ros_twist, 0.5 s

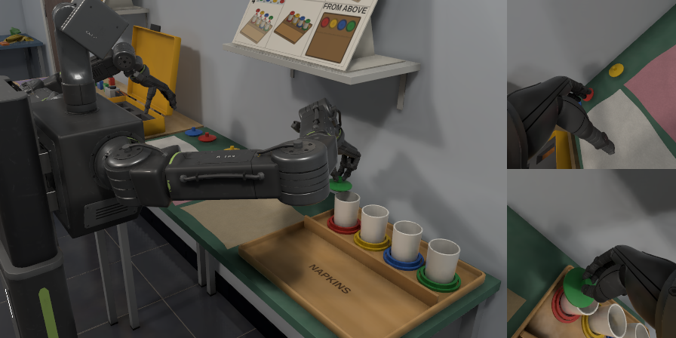R 584 -238 133, -1 0 -100, 100 0 -1, 6, tips 12 29 104, 20 47 105, 5 48 105, -8 36 47, -18 35 43. L 415 404 182, 0 0 -100, -100 0 0, 81, tips 13 10 103, 18 -89 104, 3 -90 105, -11 -90 102, -24 -88 86. Base. Camera -233 -999 645, 54 74 -41, 81 -59 0

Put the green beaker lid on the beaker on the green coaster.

right_twist: {linear: {x: -0.003, y: -0.173, z: 0.000}, angular: {x: 0.00, y: 0.00, z: 0.00}}
right_gripper: {position: 0.000}
right_thumb: {thumb_x: 0.000, thumb_y: 0.000, thumb_z: 0.000}
right_index: {index_x: 0.000, index_y: 0.000, index_z: 0.000}
right_middle: {middle_x: 0.000, middle_y: 0.000, middle_z: 0.000}
right_ring: {ring_x: 0.000, ring_y: 0.000, ring_z: 0.000}
right_little: {little_x: 0.000, little_y: 0.000, little_z: 0.000}
left_twist: {linear: {x: 0.000, y: -0.001, z: 0.000}, angular: {x: 0.00, y: 0.00, z: 0.00}}
left_gripper: {position: 0.081}
left_thumb: {thumb_x: 0.000, thumb_y: 0.000, thumb_z: 0.000}
left_index: {index_x: 0.000, index_y: 0.000, index_z: 0.000}
left_middle: {middle_x: 0.000, middle_y: 0.000, middle_z: 0.000}
left_ring: {ring_x: 0.000, ring_y: 0.000, ring_z: 0.000}
left_little: {little_x: 0.000, little_y: 0.000, little_z: 0.000}
cmd_vel: {linear: {x: 0.000, y: 0.000}, angular: {z: 0.000}}
